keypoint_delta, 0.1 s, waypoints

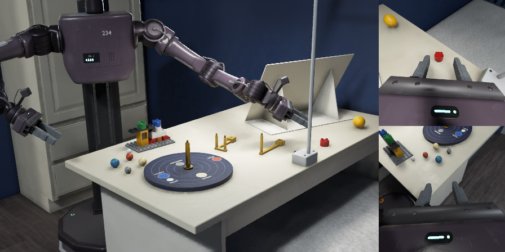R -446 493 1426, 82 58 -2, -3 0 -100, 45. L 395 516 1582, 85 51 -15, -17 0 -99, 51. Base. Camera 604, -1 31 95, 100 3 0

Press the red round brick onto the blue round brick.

R499501499500499501501499501 L539522493508497512499497513 B500501500
